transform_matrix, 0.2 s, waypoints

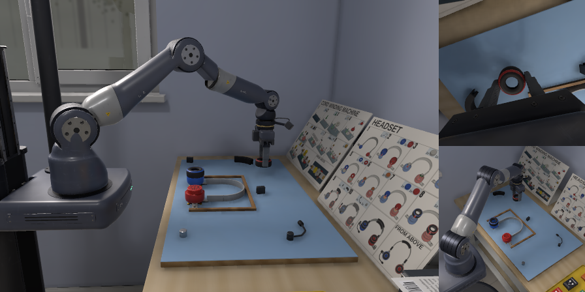R 623 261 68, 0 0 -100, 0 -100 0, 54. Base. Camera 396 -834 409, 6 97 -25, 100 -6 1
matrix: 1.000 -0.002 -0.001 0.623 -0.002 -1.000 -0.003 0.261 -0.001 0.003 -1.000 0.068; gripper: 0.054
base: 0.000 0.000 0.000

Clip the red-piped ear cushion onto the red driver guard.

matrix: 1.000 -0.001 -0.003 0.584 -0.001 -1.000 -0.003 0.223 -0.003 0.003 -1.000 0.079; gripper: 0.051
base: 0.000 0.000 0.001
